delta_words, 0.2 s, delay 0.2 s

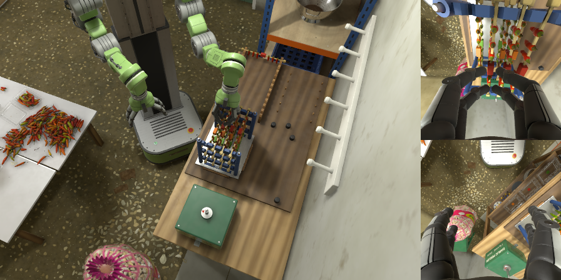R -268 1118 688, 0 100 0, 92 0 38, 126, tips 18 -74 147, 18 74 147, -18 74 147, -18 -74 147. L 49 1103 657, -10 95 -31, 95 0 -32, 15, tips 18 15 147, 18 -16 146, -18 -9 145, -18 9 145. Base. Camera 1373, -1 89 46, 100 1 0

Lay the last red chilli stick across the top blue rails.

R away 1 tipaway 0 L right 44 up 13 away 99 ccw 16 open 1t500501500i500500500m500494502r500505502 B500500500
